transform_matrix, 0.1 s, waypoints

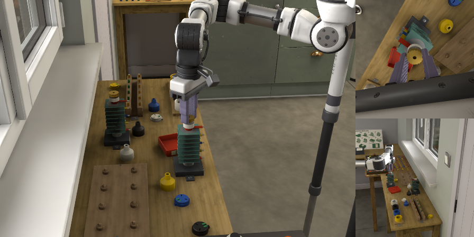R 679 177 172, 0 0 -100, 63 77 0, 27. Base. Camera 795 1219 737, -7 -87 -48, -100 8 0
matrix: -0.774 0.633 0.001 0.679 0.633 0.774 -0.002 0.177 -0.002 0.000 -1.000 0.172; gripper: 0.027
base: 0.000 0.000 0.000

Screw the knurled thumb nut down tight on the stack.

matrix: -0.533 0.846 -0.001 0.679 0.846 0.533 -0.001 0.178 0.000 -0.001 -1.000 0.171; gripper: 0.017
